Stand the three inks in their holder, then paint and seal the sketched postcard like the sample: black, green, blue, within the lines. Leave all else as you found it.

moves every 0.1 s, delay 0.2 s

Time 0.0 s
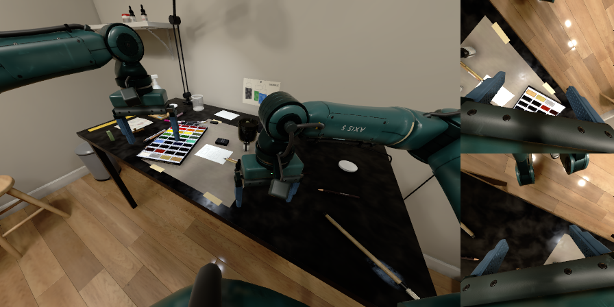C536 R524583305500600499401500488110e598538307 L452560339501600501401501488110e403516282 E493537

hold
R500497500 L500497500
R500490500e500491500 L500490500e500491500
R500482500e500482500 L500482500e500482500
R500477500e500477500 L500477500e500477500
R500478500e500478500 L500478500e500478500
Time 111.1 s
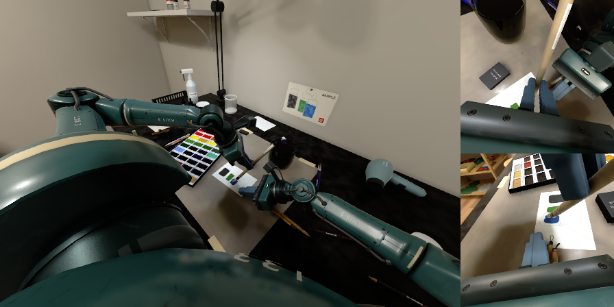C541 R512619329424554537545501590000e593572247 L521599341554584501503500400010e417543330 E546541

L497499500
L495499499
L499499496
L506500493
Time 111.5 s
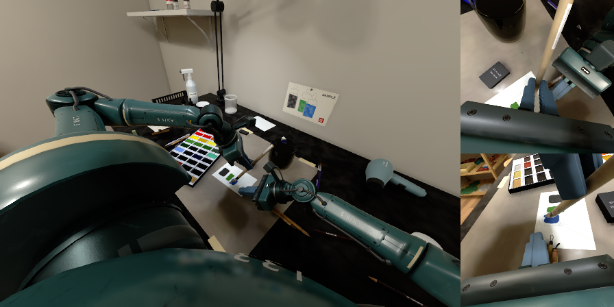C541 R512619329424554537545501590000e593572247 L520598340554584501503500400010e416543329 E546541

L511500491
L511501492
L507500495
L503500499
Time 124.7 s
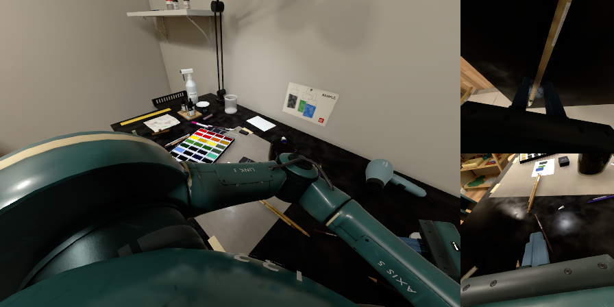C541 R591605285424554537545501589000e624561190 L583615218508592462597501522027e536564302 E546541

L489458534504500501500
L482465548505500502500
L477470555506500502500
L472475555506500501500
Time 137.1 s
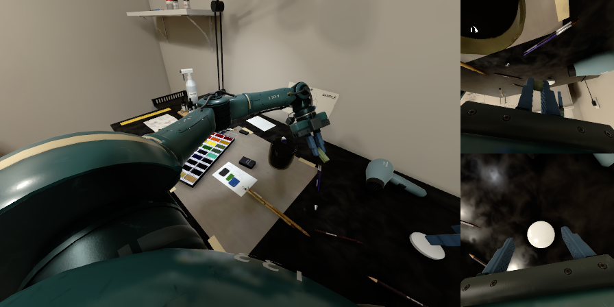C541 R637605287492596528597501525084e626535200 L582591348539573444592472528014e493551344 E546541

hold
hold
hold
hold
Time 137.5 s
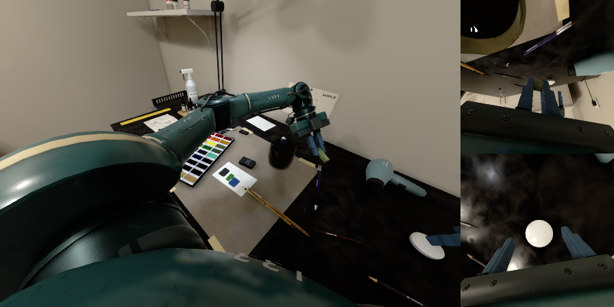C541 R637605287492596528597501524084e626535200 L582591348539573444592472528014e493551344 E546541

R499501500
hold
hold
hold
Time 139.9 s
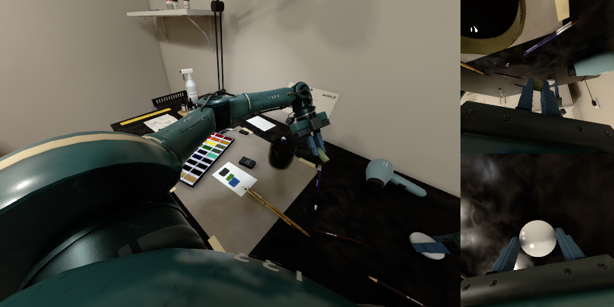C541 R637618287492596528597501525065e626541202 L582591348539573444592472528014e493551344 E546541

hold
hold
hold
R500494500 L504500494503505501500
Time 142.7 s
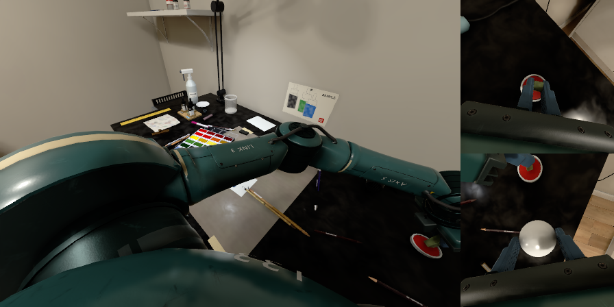C541 R625600250507596528597500475064e620533161 L639607286556583492485500401014e535552309 E546541

R501500499
hold
hold
hold
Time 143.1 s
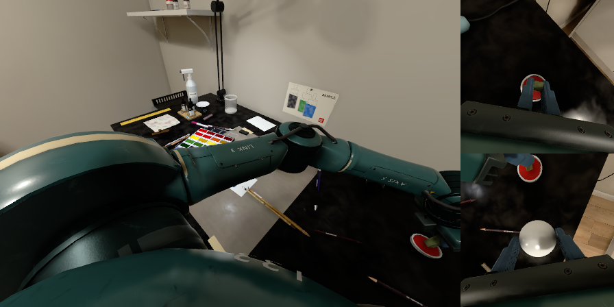C541 R625600250507596528597500475064e620533160 L639607286556583492485500401014e535552309 E546541

L500500500500501500500
L500501500
L500503500
L500503500
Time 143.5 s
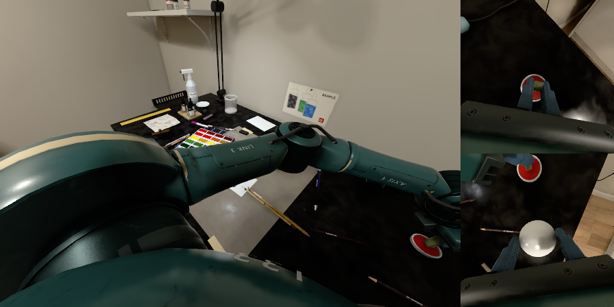C541 R625600250507596528597500475064e620533160 L639608286556583491484500401014e535552309 E546541

L500503500
L500503500
L500503500
L500503500
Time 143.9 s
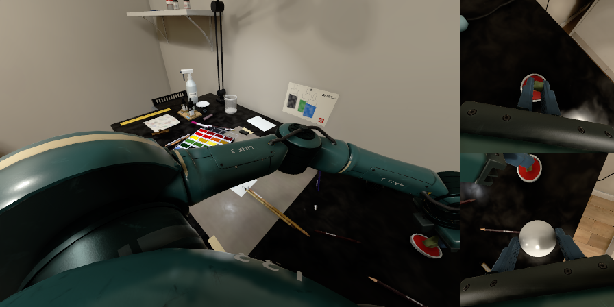C541 R625600250507596528597500475064e620533160 L639609286556583491484500401014e535552309 E546541

L500504500
L500505500
L500500500
hold
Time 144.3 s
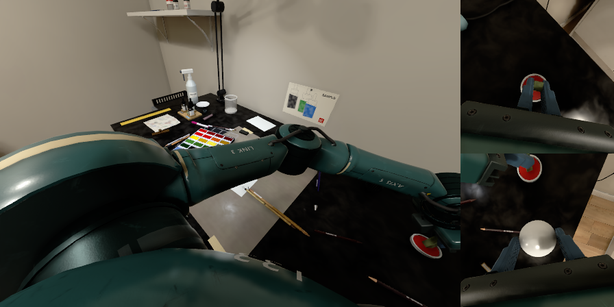C541 R626600250507596528597500475064e620533161 L639609286556582491484500401014e536553309 E546541

hold
hold
hold
hold
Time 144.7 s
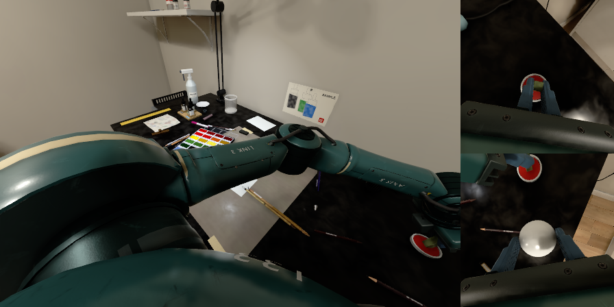C541 R625600250507596528597500475064e620533161 L639609286556583491484500401014e535552309 E546541

L500497500
L500493500
L500490500
L500488500
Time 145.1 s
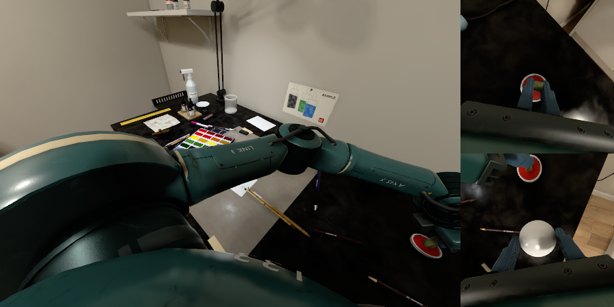C541 R625600250507596528597500475064e620533161 L638608286556583491484500401014e535552309 E546541

L500486500
L500485501
L500491500
hold
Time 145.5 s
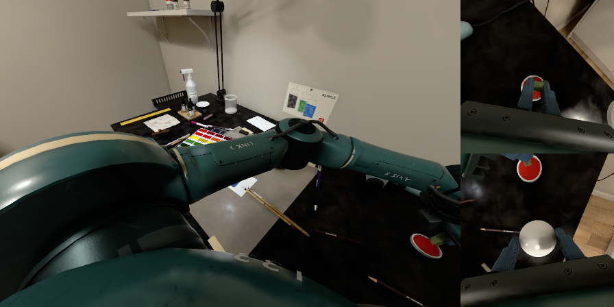C541 R625600250507596528597500475064e620533161 L638602286556583491484500401014e535549310 E546541

hold
hold
R503500507501497500500 L497498505500494500500
R506501516503493499500 L493495510500487501500
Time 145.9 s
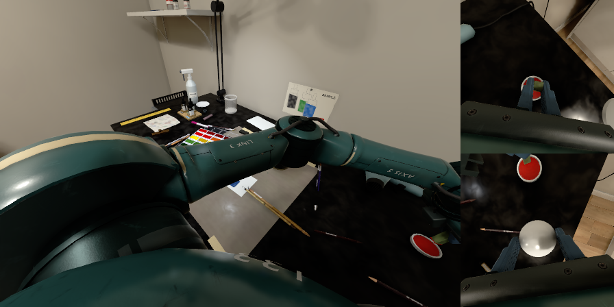C541 R625600250507596528597500475064e620533160 L639602286556583491484500401014e535549310 E546541

R511503531505488499500 L485491520500476502500
R516506544507483499500 L478489526500467503500
R519511554509478500500 L473489533499459503500
R520516556510477500500 L471491535499455503500
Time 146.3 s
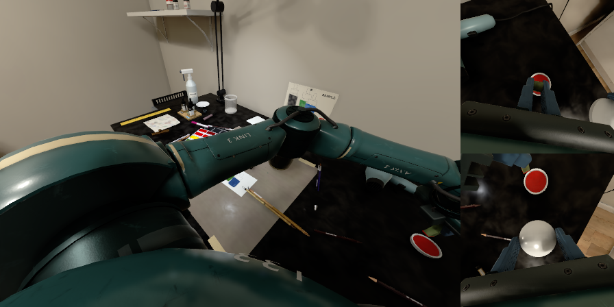C541 R630601262502594534600501491064e623533169 L633598293554584508515500401014e533542314 E546541

R517520549509480500500 L469493535499454503500
R513522539507484500500 L467494534498454502500
R508520524505490500500 L467495534498454502500
R505517512503495500500 L466495533498453502500
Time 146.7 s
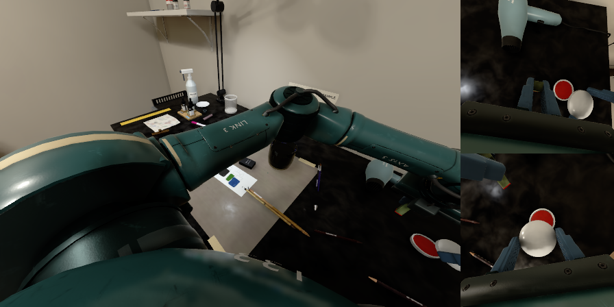C541 R636609282490589544598501520064e626540186 L620595307537586536571499430014e531536316 E546541

R502515504501498500500 L466496531497454502500
R500514502e500503505 L466497530497454501500
R499509505 L466499530497454501500
R499504507 L467499527497455501500
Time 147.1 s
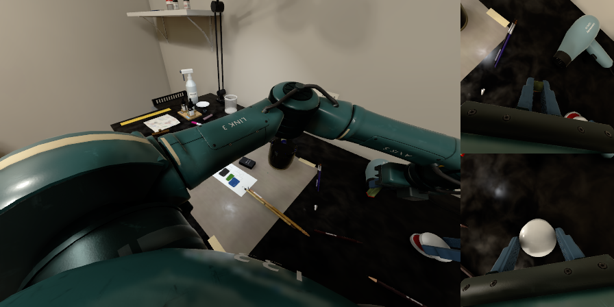C541 R637616285487588546597501525064e627544191 L606593320506588548599499488014e531535316 E546541

R498502506497500499500 L469499526497457500500
R499503504494500498500 L472499523497461499500
R500503503491500498500 L479500517498471499500
R500503502490500498500 L486500511499481500500
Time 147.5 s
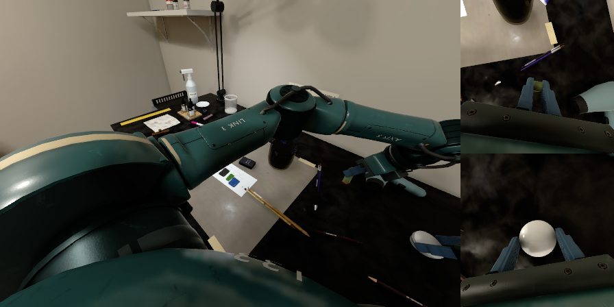C541 R636617288488589543597501525064e626544193 L595593330481589541591500541014e531537317 E546541

R500503501490500497500 L494500504500491500500
R499503500492500497500
R500501500495500499500
hold
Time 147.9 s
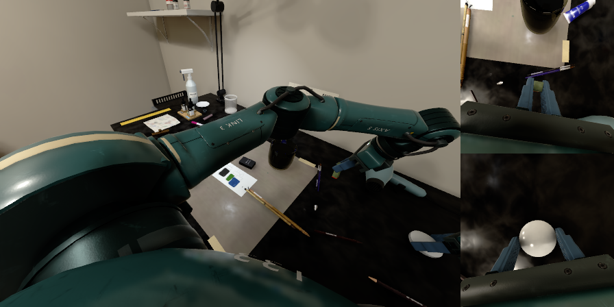C541 R637618288492595530597500525064e626541202 L590593334473590534578500562014e529538319 E546541

R500500500
hold
hold
hold
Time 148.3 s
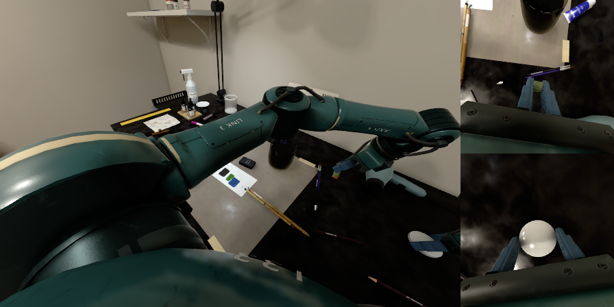C541 R636618288492596528597501525064e625541203 L590593334473590534578500562014e529538319 E546541

hold
hold
L501500500
hold
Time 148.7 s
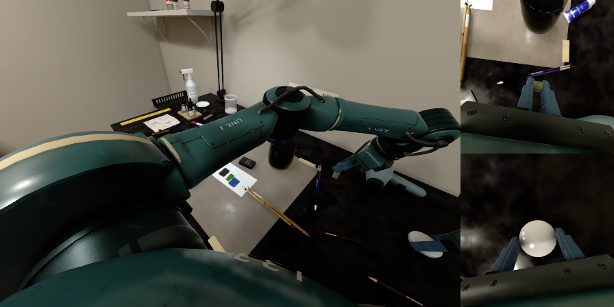C541 R636618288492596528597501525064e625541203 L590593334473590534578500562014e529538319 E546541

hold
hold
R500500500500500500514
hold
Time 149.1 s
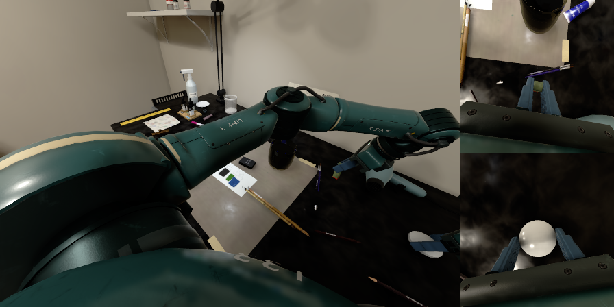C541 R636618288492596528597501525064e625541203 L590593334473590534579500562014e530538319 E546541

hold
hold
R500496500
R500489501
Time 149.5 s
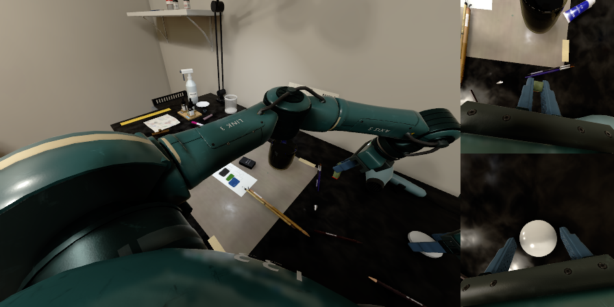C541 R636618288492596528597501525078e625541203 L590593334473590534579500562014e530538319 E546541

R500474501
R500458500
R500447500
R500444500e497472494
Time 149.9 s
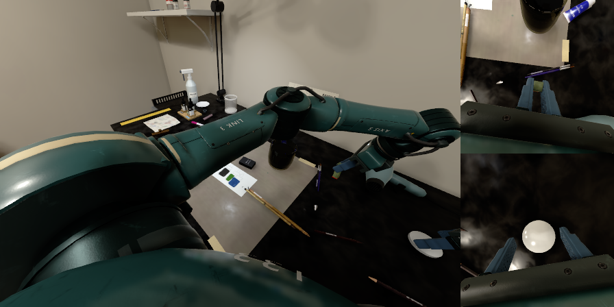C541 R636611288492596528597501525078e625539202 L590593334473590534578500562014e530538319 E546541

R500453500e497477497
R500466500
R500482500
R500493500
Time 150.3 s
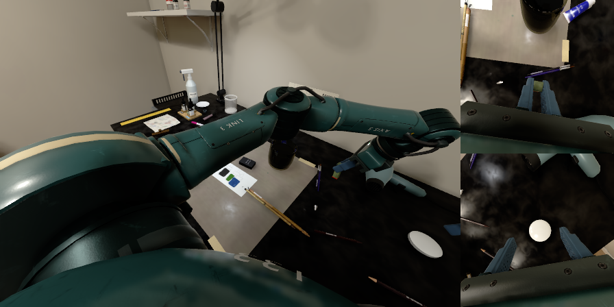C541 R637590289492596528597501525078e625529200 L590593334473590534578500562014e530538319 E546541

hold
hold
hold
hold
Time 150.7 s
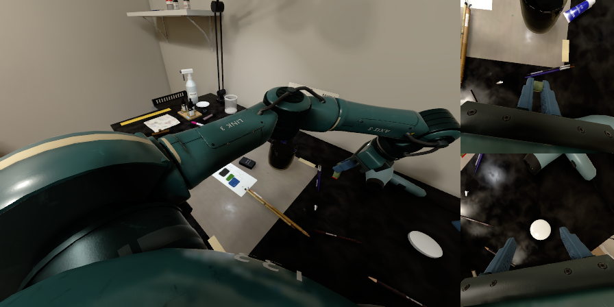C541 R636587288492596528597501525078e624527200 L590593334473590534578500562014e530538319 E546541

R500500500
B494504504
B483510510
B470517517
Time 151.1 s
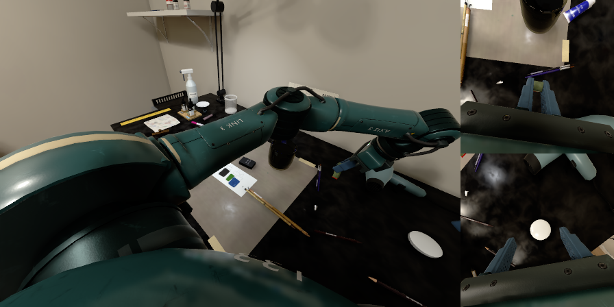C541 R636588288492596528597501525078e624527200 L590593334473590534578500562014e529538319 E546541

B459523522
B451528527
B446531530
B444532532
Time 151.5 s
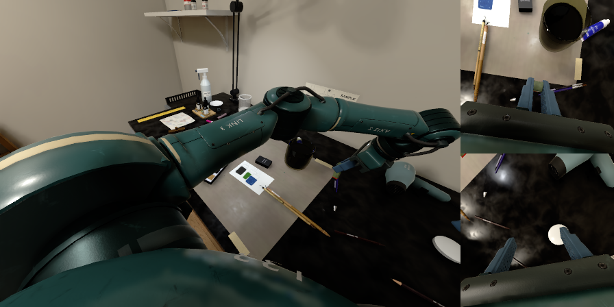C541 R636588289492596528597501525078e624527200 L590593334473590534578500562014e529538319 E546541

B445531531
B449529529
B456525525
B466520519
